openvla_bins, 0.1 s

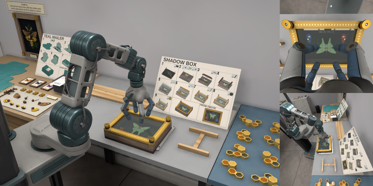R -7 104 1346, 4 87 48, -27 -46 85, 71, tips 0 -44 157, 45 0 157, 0 45 157, -45 0 157. Base. Camera 846, -4 -87 -48

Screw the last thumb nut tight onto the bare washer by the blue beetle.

128 123 125 128 128 128 112 128 128 128 128 128 128 128 128 128 128 128 128 128 128 128
